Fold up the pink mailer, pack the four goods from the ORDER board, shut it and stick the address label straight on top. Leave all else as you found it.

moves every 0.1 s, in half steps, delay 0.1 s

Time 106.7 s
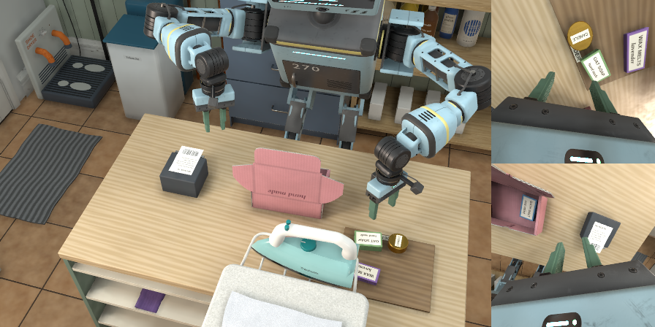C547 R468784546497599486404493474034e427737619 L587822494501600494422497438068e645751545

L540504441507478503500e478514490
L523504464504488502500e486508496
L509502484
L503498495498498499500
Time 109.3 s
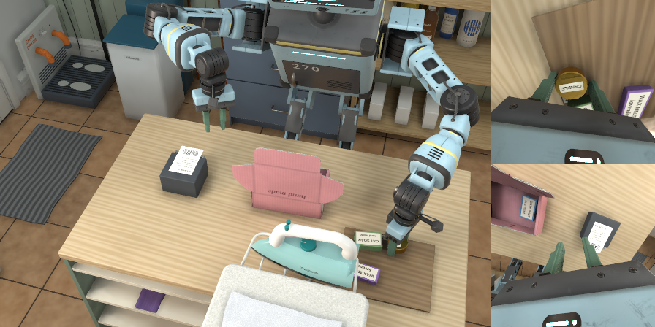C547 R468784546497599486404493474034e427737619 L597842480500600500433500426058e638765541

L500500500500500500497
hold
L500500500500500500497
hold
L499480502
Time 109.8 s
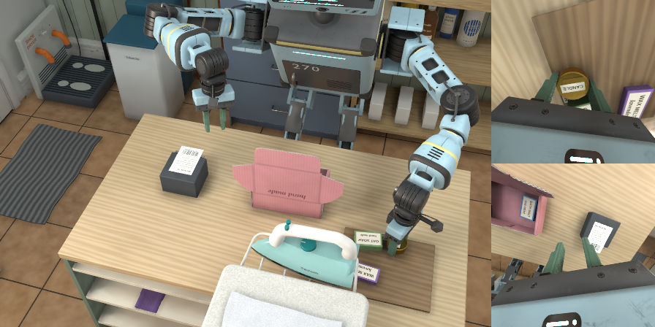C547 R468784546497599486404493474034e427737619 L597842480500600500433500426055e638765541

L500444504
L504418520500508500500
Re499500502 L510414544500522500500e547446522
L502430563500530500500
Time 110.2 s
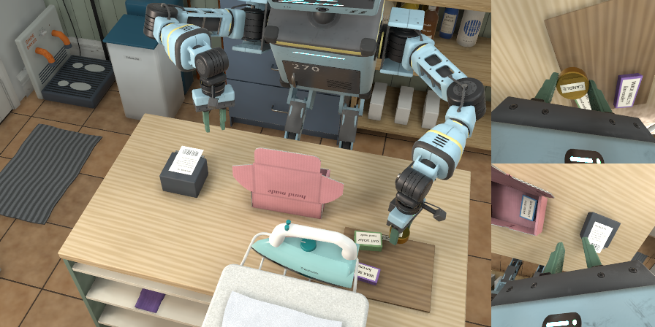C547 R468784546497599486404493473034e427737619 L597829483500600500430500429055e642759542

L483452571500534500500
L460474576501534498500
L444488580503536499500
L434496582503536499500
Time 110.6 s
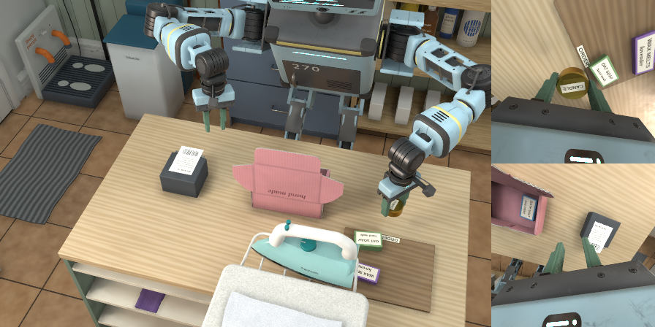C547 R468784546497599486404493474034e427737619 L591820499500600499414500449055e650752547

L431500583500534500500e480484495
L427498581500534500500
L424498575502534501500
L414500566502536501500
